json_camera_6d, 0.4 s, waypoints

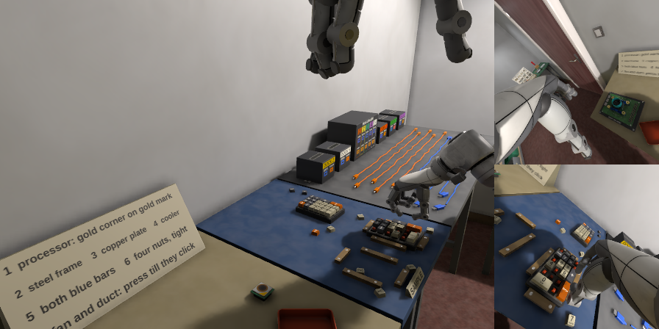R 432 140 942, 4 93 36, -81 -18 56, 11, tips 16 31 123, 18 69 124, 7 47 80, -11 43 71. L 115 -91 278, 4 93 36, 95 -15 28, 104, tips 9 10 133, 25 -112 135, 6 -113 135, -11 -113 131. Base. Camera 542, -4 -93 -36
{"right": {"position": [0.432, 0.140, 0.942], "rotation": [-0.583, 0.317, -0.748, -0.811, -0.181, 0.556], "gripper": 0.011, "thumb": [0.016, 0.031, 0.123], "index": [0.018, 0.069, 0.124], "middle": [0.007, 0.047, 0.080], "ring": [-0.011, 0.043, 0.071]}, "left": {"position": [0.115, -0.091, 0.278], "rotation": [-0.317, -0.330, 0.889, 0.947, -0.155, 0.281], "gripper": 0.104, "thumb": [0.009, 0.010, 0.133], "index": [0.025, -0.112, 0.135], "middle": [0.006, -0.113, 0.135], "ring": [-0.011, -0.113, 0.131]}, "base": [0.000, 0.000, 0.000]}

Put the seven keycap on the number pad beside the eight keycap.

{"right": {"position": [0.500, 0.140, 0.941], "rotation": [-0.526, 0.324, -0.786, -0.849, -0.158, 0.504], "gripper": 0.011, "thumb": [0.017, 0.031, 0.123], "index": [0.018, 0.069, 0.124], "middle": [0.007, 0.047, 0.079], "ring": [-0.011, 0.043, 0.071]}, "left": {"position": [0.116, -0.091, 0.277], "rotation": [-0.317, -0.331, 0.889, 0.947, -0.153, 0.281], "gripper": 0.104, "thumb": [0.009, 0.010, 0.133], "index": [0.025, -0.112, 0.135], "middle": [0.006, -0.113, 0.135], "ring": [-0.011, -0.113, 0.131]}, "base": [0.000, 0.000, 0.000]}
